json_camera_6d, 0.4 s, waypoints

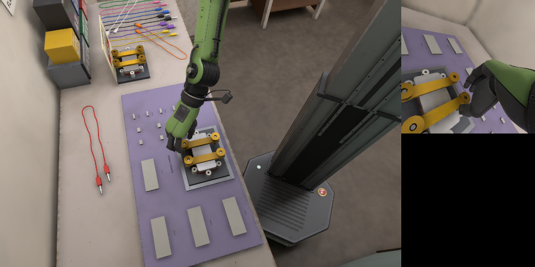R -50 25 735, -2 52 85, -62 67 -42, 36, tips 15 21 124, 24 73 125, 6 72 125, -10 40 66. Base. Camera 728, 1 -51 -86
{"arm": {"position": [-0.050, 0.025, 0.735], "rotation": [0.787, 0.534, -0.310, -0.617, 0.667, -0.418], "gripper": 0.036, "thumb": [0.015, 0.021, 0.124], "index": [0.024, 0.073, 0.125], "middle": [0.006, 0.072, 0.125], "ring": [-0.010, 0.040, 0.066]}, "base": [0.000, 0.000, 0.000]}

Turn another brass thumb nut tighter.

{"arm": {"position": [-0.049, 0.031, 0.745], "rotation": [0.786, 0.538, -0.304, -0.617, 0.655, -0.436], "gripper": 0.036, "thumb": [0.015, 0.020, 0.124], "index": [0.024, 0.073, 0.125], "middle": [0.006, 0.073, 0.125], "ring": [-0.010, 0.040, 0.066]}, "base": [0.000, 0.000, 0.001]}
